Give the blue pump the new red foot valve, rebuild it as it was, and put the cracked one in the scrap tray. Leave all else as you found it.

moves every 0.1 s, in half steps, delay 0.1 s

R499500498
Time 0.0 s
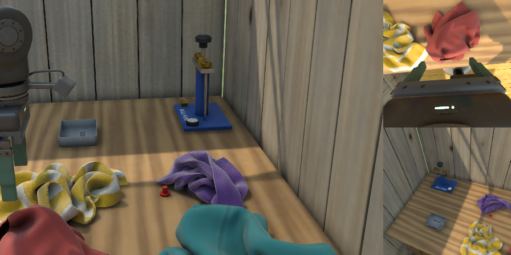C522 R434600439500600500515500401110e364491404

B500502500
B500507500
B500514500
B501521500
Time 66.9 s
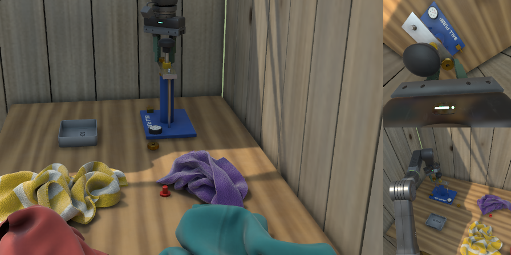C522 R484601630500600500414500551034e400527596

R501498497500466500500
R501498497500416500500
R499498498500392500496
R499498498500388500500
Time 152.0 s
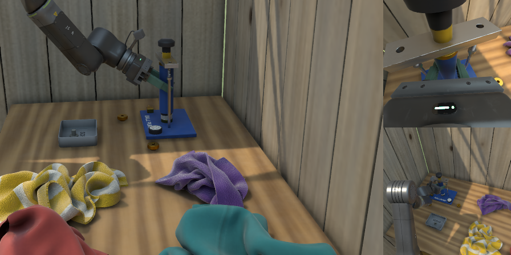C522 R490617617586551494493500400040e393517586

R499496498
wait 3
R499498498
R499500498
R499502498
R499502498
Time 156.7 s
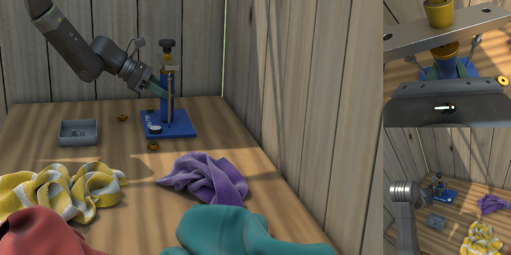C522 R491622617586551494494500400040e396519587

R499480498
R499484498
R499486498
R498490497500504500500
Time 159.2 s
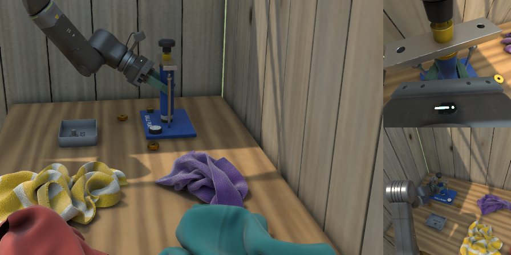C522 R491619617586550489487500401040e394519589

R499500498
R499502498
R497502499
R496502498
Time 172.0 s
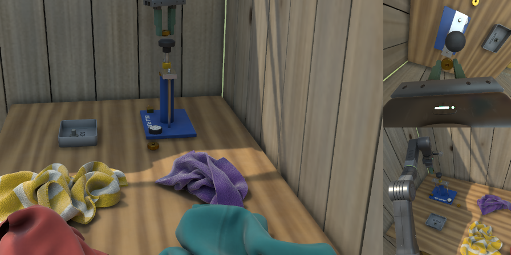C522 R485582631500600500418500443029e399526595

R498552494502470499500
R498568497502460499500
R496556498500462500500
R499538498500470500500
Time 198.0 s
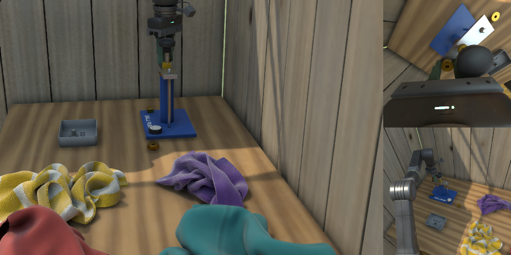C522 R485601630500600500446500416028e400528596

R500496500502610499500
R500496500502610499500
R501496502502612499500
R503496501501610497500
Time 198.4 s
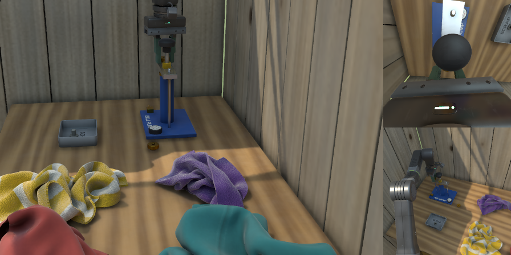C522 R484601630499600500403499475028e400528596

R503496501501606497500
R504496502501596497510
R506496501501564497505
hold
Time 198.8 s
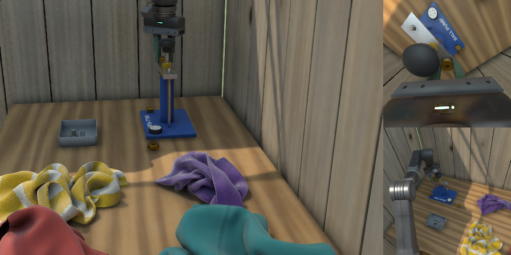C522 R484601630499600500414500550028e400528596

R499500496500466500500
R496498498500416500500
R498498497500394500500
R498498497500390500500
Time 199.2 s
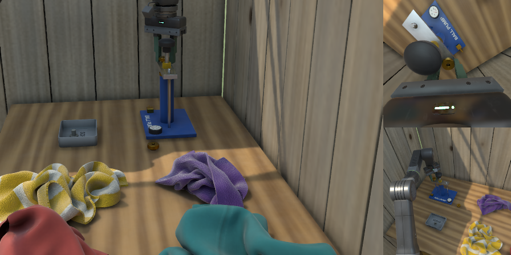C522 R485601630500600500406500533034e400528596

R499498496500390500500
R501498497500390500500
R499498498500394500500
R499498498500406500490
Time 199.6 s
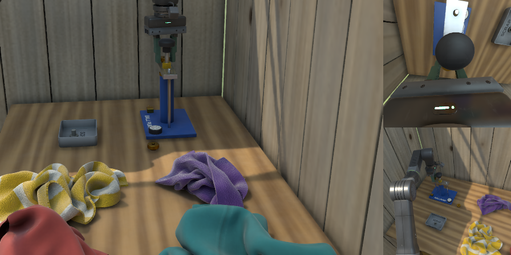C522 R485601630500600500412500453034e400528596

R498498497500438500500
hold
R499498498500534500500
R499498498500584500500
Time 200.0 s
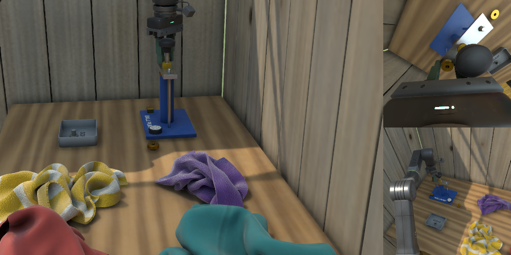C522 R485601630500600500443500418033e400528596

R499498498502606499500
R500498500502612499500
R501498502502612499500
R503498501502610499495
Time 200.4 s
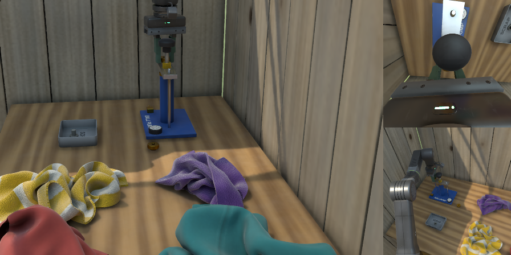C522 R484601630499600500403499475028e400528596

R503498501501606497500
R503498498501596497510
R503498498501564497507
hold
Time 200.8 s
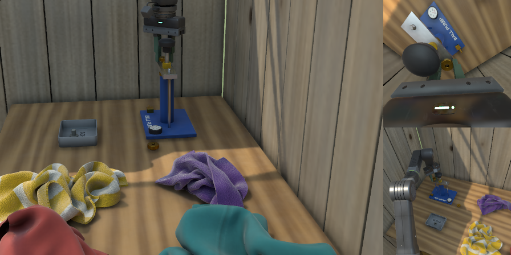C522 R484601630499600500413499550027e400528596

R503498498499468498500
R499498498500416500500
R499498498500394500500
R499498496500390500500
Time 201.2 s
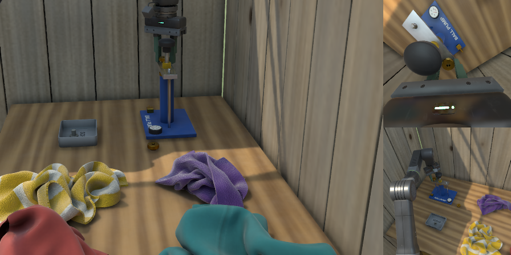C522 R485602630500600500406500533034e400528596

R499498496500390500500
R499498496502390499500
R499498498502394499500
R497498499500406500490
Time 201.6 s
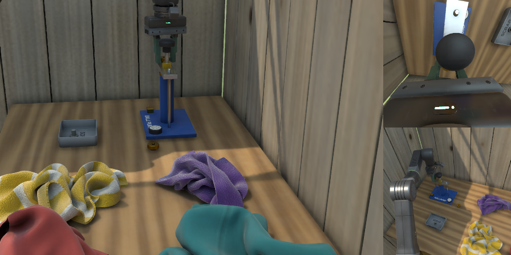C522 R485602630500600500412500453034e400528596

R497498499500438500500
R498498497500470500500
R498498497500488500500
hold
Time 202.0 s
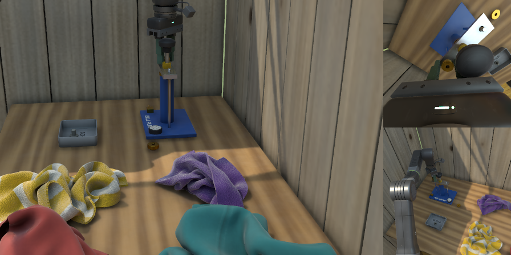C522 R485602630500600500445500417028e400528596

hold
R499498498500500500495
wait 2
R499498498500546500500
R499498498500594500500
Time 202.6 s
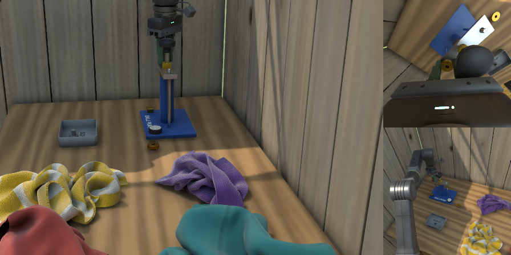C522 R485602630500600500446500416028e400528596

R498498501500610500500
R498498501500610500500
R501498502500610500500
R501498502501610497500
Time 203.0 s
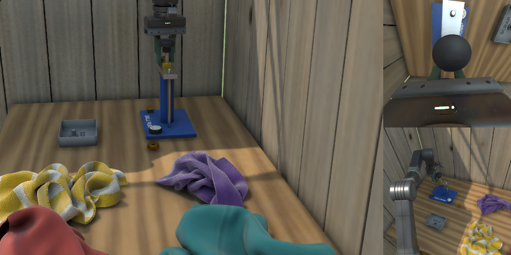C522 R484602630499600500403499475027e400528596

R504498502501606497500
R504498502501596497510
R506498501501564497507
R506498501
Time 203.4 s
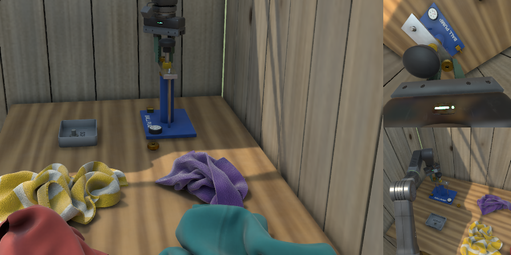C522 R484602630499600500414499550027e400528596

R504498499502466499500
R499498498502416499500
R498496497499394498500
R498496497499390498500
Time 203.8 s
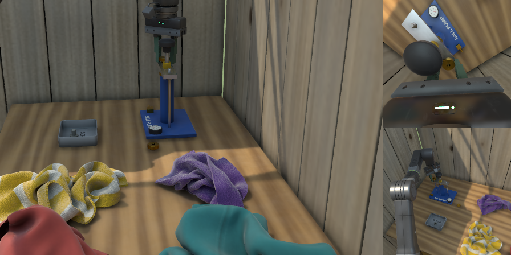C522 R485602630500600500406500533034e400528596

R498498497500390500500
R499498496500390500500
R499498498500394500500
R497498499501406502490
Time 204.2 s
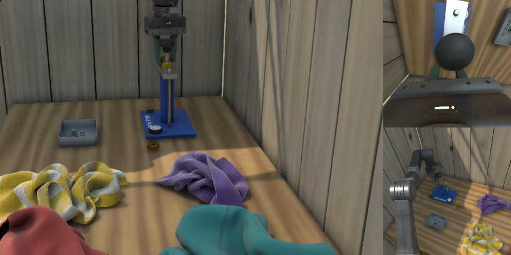C522 R485602630500600500412500453034e400528596

R496498498501438502500
hold
R499498498500534500500
R499498498499584498500
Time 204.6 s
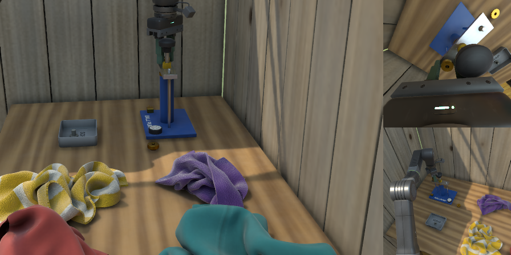C522 R485602630499600500443500418029e400528596

R500498500499606498500
R500498500502612499494
R501498502502612499500
R503498501502612499500
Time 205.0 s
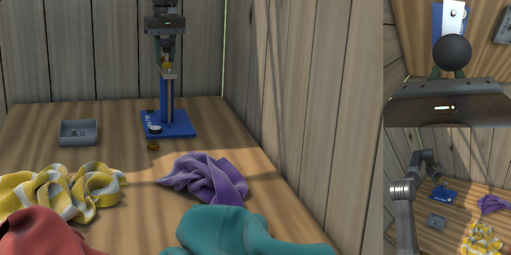C522 R484602630499600500401499485028e400528596

R503498501501606497500
R504498502501596497510
R506498501501566497505
hold
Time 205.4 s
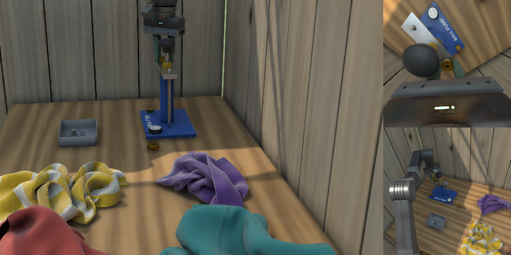C522 R484602630500600500413500550028e400528596

R503498498502468499500
R503498498502416499500
R503498498502394499500
R502498496500388500500
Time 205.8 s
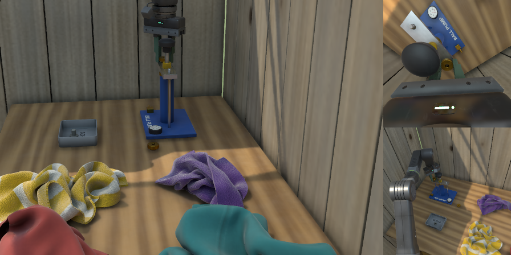C522 R485602630500600500406500533033e400528596

R499498496499388498500
R499498496502390499500
R499498498500396500500
R499498498500408500490
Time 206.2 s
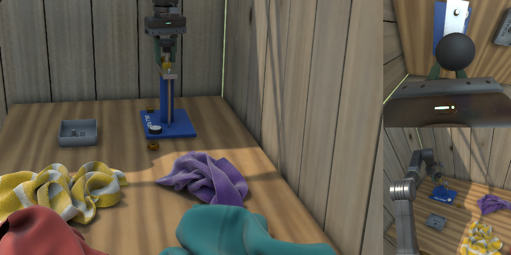C522 R485602630500600500412500452033e400528596

R497498499500438500500
R498496497500468500500
R498498497500488500500
R499498498
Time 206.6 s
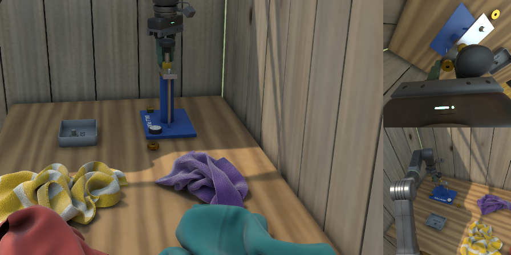C522 R485602630500600500445499417027e400528596

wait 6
R497498499
hold
hold
R497498499500546500500
R497498499502592499500
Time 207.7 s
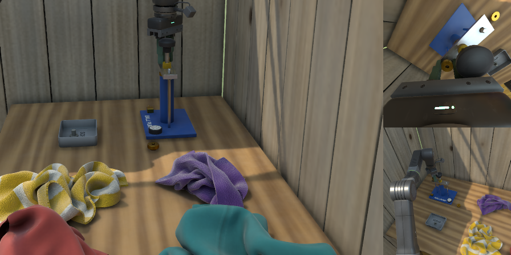C522 R485602630500600500446500416027e400528596

R498498501502610499500
R498498501500612500500
R501498502502612499500
R501498502502610499500
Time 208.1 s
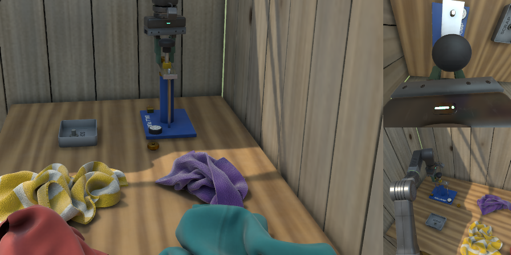C522 R484602630499600500403499476027e400528596

R502498503501606497500
R504498502501594497510
R504498502502564499507
hold
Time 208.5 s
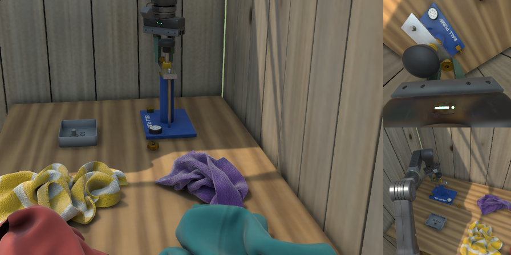C522 R484602630499600500413500550027e400528596

R506498501501468497500
R506498501501416497500
R499498498500394500500
R497498495500390500500
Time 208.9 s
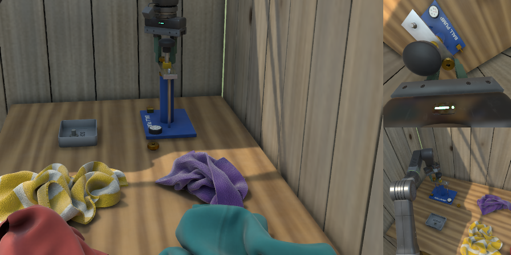C522 R485602631500600500406500533035e400528596

R498498494500390500500
R498498497500390500500
R499498498500396500500
R499498498500406500490
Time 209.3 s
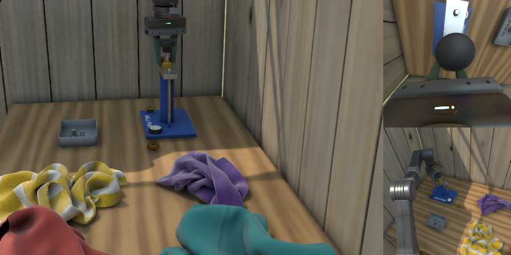C522 R485602630500600500412500452034e400528596

R498498497500436500500
R498498497500476500500
R499496498500536500500
R499498498500586500500
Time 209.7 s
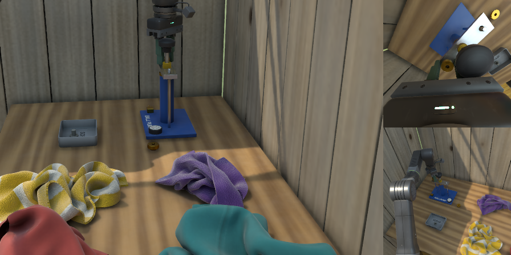C522 R485602630500600500443500418034e400528596

R497498499502606499500
R496498498502610499500
R501498502502610499500
R501498502502608499500
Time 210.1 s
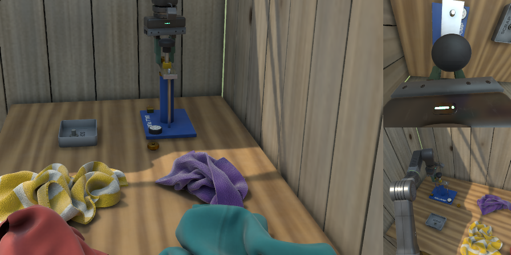C522 R484602630500600500403500476027e400527596

R503498501502604499496
R504498502502594499510
R504498502501564497507
R504498502501524497500
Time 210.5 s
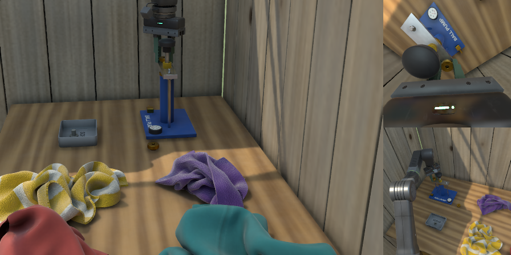C522 R484602630499600500414499550027e400528596

R502498499500466500500
R498496497500416500500
R496496498500394500500
R498498497500390500500
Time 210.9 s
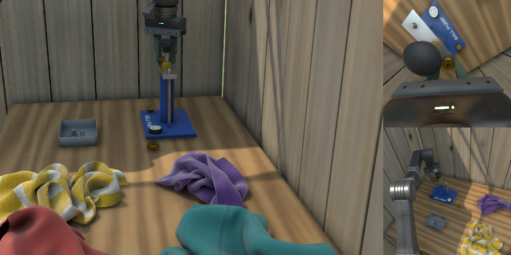C522 R485602630500600500406500533034e400528596

R499498498500388500500
R499498498500390500500
R499498498501396502500
R498498497501406502485
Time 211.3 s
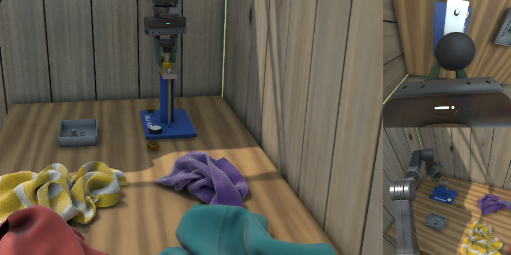C522 R485602630500600500412500452034e400528596

R498498497500436500500
R497498499502470499500
R497498499502490499500
R499498498
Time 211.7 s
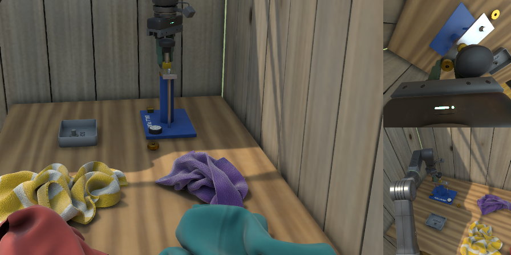C522 R485602630500600500445500416028e400528596

hold
R499498498500500500500
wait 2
R499498498500522500500
R499498498500546500500
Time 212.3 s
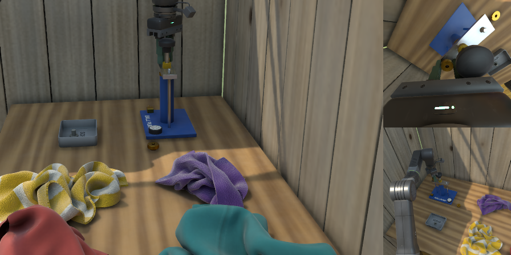C522 R485602630500600500444500417028e400528596

R499498498500556500500
R500498500500554500500
R500498500500540500500
R500498500500526500500
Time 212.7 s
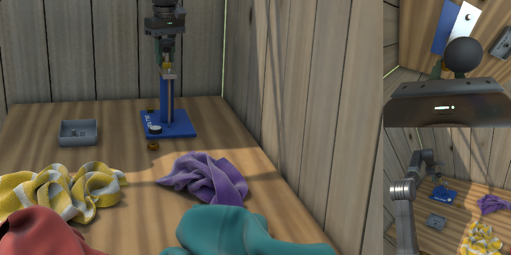C522 R485602630500600500417500444028e400528596

R500498500500522500500
R500498500500520500500
R500498500500518500500
R500498500500522500500
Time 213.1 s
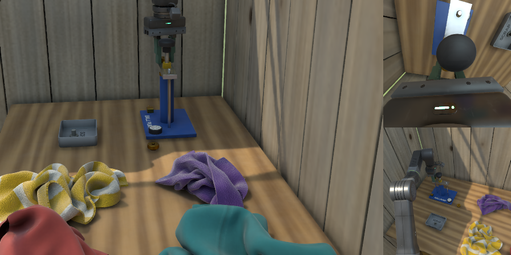C522 R484602630500600500410500457028e400528596

R500498500500536500500
R501498502500546500500
R501498502502538499500
R503498501502526499500
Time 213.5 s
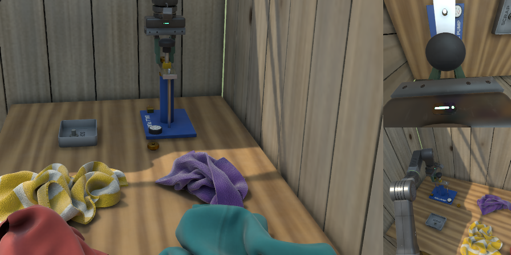C522 R484602630499600500402499482028e400528596

R503498501502522499500
R503498501501520497500
R503498501501518497500
R503498501502522499500
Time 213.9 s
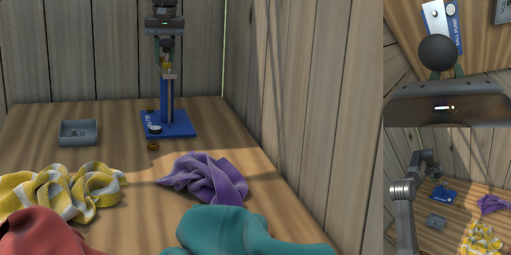C522 R484602630500600500400500498028e400528596

R503498501502536499500
R502498499499548498500
R503498498499554498490
R503498498499554498500
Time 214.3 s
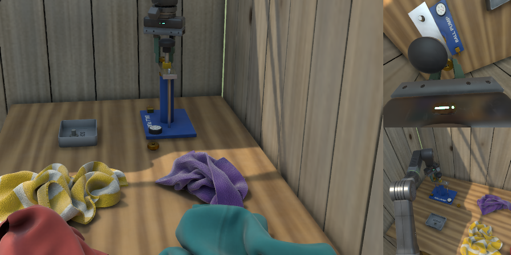C522 R484602630499600500403499526027e400528596

R503498498501542497500
R503498498501528497500
R503498498501520497500
R503498498501520497500
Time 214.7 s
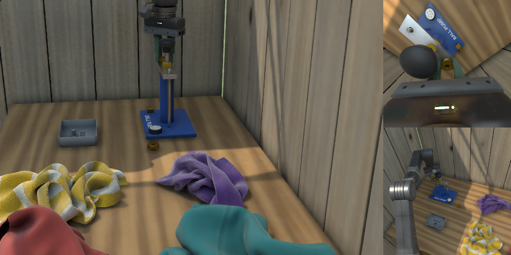C522 R484602630499600500414499551027e400528596

R503498498499520498500
R503498498499518498500
hold
R503498498501504497500
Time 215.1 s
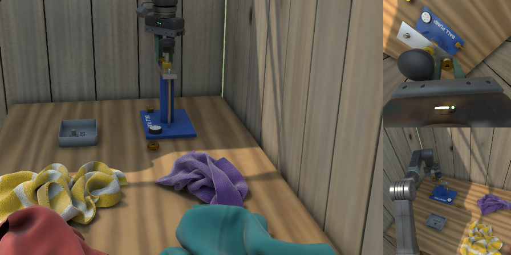C522 R484602630499600500421499562027e400528596

hold
hold
R499498498500500500500
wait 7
R499498498500500500510
R499498498500500500507
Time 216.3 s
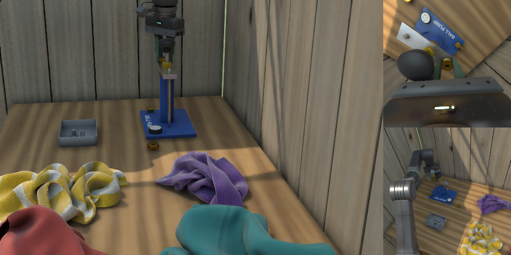C522 R484602630499600500422499562027e400528596

hold
hold
hold
R499498498501472497500
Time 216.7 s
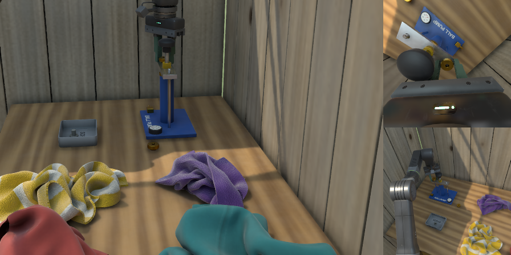C522 R484602630499600500422499562034e400528596

R501498497501430497500
R501496497500402500500
R501498497500394500500
R501498497500394500500
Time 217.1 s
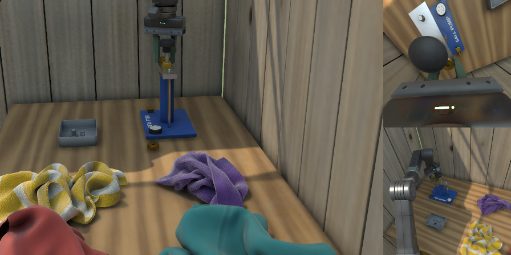C522 R485602630500600500401500512034e400528596

R498498497500394500500
R498498497500394500500
R499498498500394500485
R499498498500416500500
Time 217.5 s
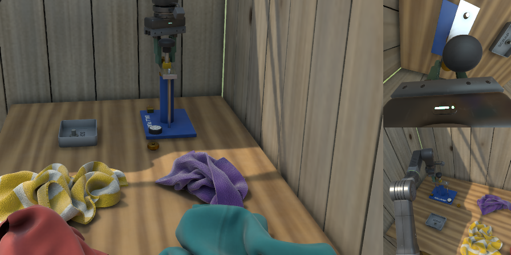C522 R485602630500600500422500437034e400528596

R499498498500454500500
R499498498502482499500
R499498498502494499500
hold
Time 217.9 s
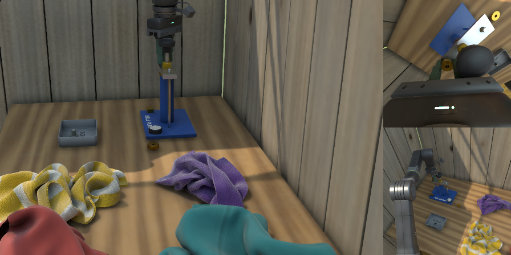C522 R485602630500600500446500416027e400528596

hold
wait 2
R499498498500524500500
R499498498500546500500
R500498500500554500500
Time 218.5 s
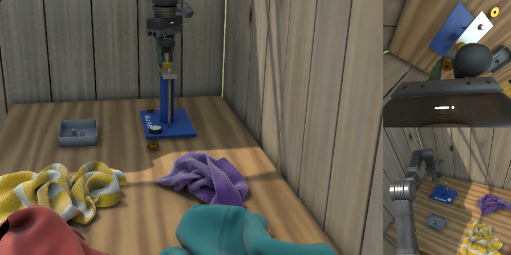C522 R485602630500600500437500423027e400528596

R500498500500556500500
R500498500502558499500
R500498500502556499500
R500498500500556500500
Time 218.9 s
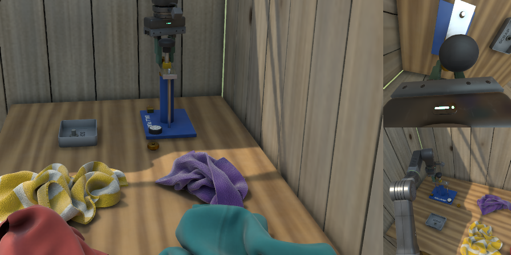C522 R484602630500600500411500455027e400528596

R500498500502556499500
R501498502502556499500
R501498502502556499500
R503498501502556499500
